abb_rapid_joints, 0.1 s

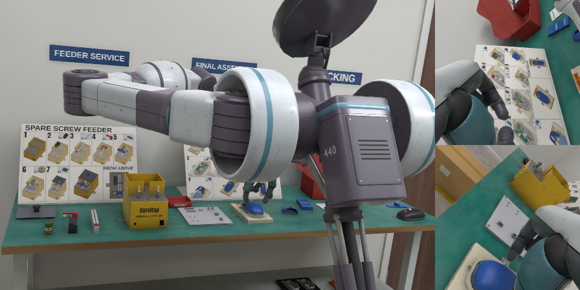R joints 120 59 -111 115 100 -36 -45, 636 -162 74, 20 -1 -98, 5 100 0, 33, tips 21 21 153, 21 94 155, 9 54 92. L joints 119 37 -86 104 71 -55 -6, 787 -15 276, 40 12 -91, -32 95 -2, 3, tips 24 -42 133, 26 -75 135, 9 -54 92. Torso joints 434. Base. Camera -741 604 563, 90 -39 -19, -38 -92 9
T_ROB_R: MoveAbsJ [120.0,59.4,-111.1,114.9,99.8,-36.1,-45.0], vmax, fine, tool0;
T_ROB_R: g_MoveTo 33.3;
T_ROB_R: Set_thumb [21.2,20.6,153.0];
T_ROB_R: Set_index [21.4,94.3,154.5];
T_ROB_R: Set_middle [9.0,54.4,92.4];
T_ROB_L: MoveAbsJ [118.7,36.5,-85.5,104.0,71.0,-55.1,-6.1], vmax, fine, tool0;
T_ROB_L: g_MoveTo 2.9;
T_ROB_L: Set_thumb [23.8,-41.5,133.3];
T_ROB_L: Set_index [26.5,-75.3,135.4];
T_ROB_L: Set_middle [8.9,-54.4,92.3];
Set_torso [434.4];
Set_base [0.0,0.0,0.0];

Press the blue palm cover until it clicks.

T_ROB_R: g_MoveTo 19.0;
T_ROB_R: Set_thumb [21.2,31.2,153.0];
T_ROB_R: Set_index [22.5,83.2,154.5];
T_ROB_R: Set_middle [9.0,54.4,92.5];
T_ROB_L: g_MoveTo 3.1;
T_ROB_L: Set_thumb [23.8,-41.6,133.3];
T_ROB_L: Set_index [26.4,-75.3,135.3];
T_ROB_L: Set_middle [8.9,-54.5,92.1];
Set_base [0.1,0.0,0.0];
